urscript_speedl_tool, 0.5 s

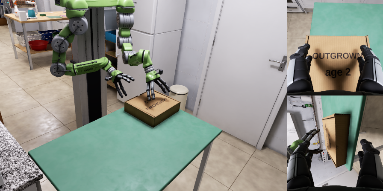R -63 642 1266, 69 41 -60, -30 91 27, 126, tips 19 -74 147, 18 74 147, -18 74 147, -18 -74 147. L 143 615 1153, 44 80 -41, -68 0 -73, 126, tips 19 74 147, 18 -74 147, -18 -74 147, -18 74 147. Base. Camera 747, 4 48 88, 100 -7 0

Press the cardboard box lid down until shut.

speedl(in_tool([0.011, -0.003, -0.036, 0.01, -0.10, -0.04]), a=5) # right
rq_move(0) # right
set_thumb([0.000, 0.000, 0.000]) # right
set_index([0.000, 0.000, 0.000]) # right
set_middle([0.000, 0.000, 0.000]) # right
set_ring([0.000, 0.000, 0.000]) # right
speedl(in_tool([0.014, -0.076, -0.075, 0.00, 0.15, 0.01]), a=5) # left
rq_move(0) # left
set_thumb([0.000, 0.000, 0.000]) # left
set_index([0.000, 0.000, 0.000]) # left
set_middle([0.000, 0.000, 0.000]) # left
set_ring([0.000, 0.000, 0.000]) # left
set_base([0.000, 0.000, 0.000])
